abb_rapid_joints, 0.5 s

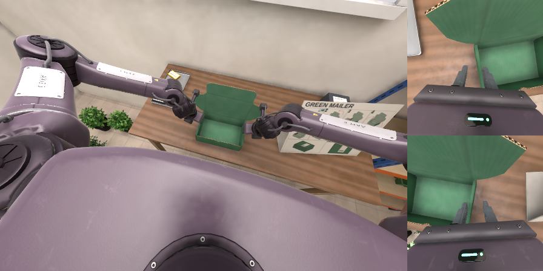R joints 76 43 -107 109 -48 -36 129, 479 -118 942, 41 11 -91, 27 -96 1, 36. L joints 84 48 -118 112 -42 -33 130, 472 159 943, 41 -9 -91, -23 -97 -1, 36. Torso joints 870. Base. Camera 114 17 1557, 40 12 -91, 28 -96 0
T_ROB_R: MoveAbsJ [76.2,43.0,-107.1,108.8,-47.7,-35.5,128.5], vmax, fine, tool0;
T_ROB_R: g_MoveTo 35.5;
T_ROB_L: MoveAbsJ [84.2,48.0,-117.7,112.3,-42.0,-33.1,129.7], vmax, fine, tool0;
T_ROB_L: g_MoveTo 35.6;
Set_torso [869.6];
Set_base [0.0,0.0,0.0];

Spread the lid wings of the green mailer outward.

T_ROB_R: MoveAbsJ [85.4,50.6,-104.8,112.0,-54.8,-16.8,108.5], vmax, fine, tool0;
T_ROB_L: MoveAbsJ [94.8,56.3,-116.7,115.1,-49.1,-14.1,108.4], vmax, fine, tool0;
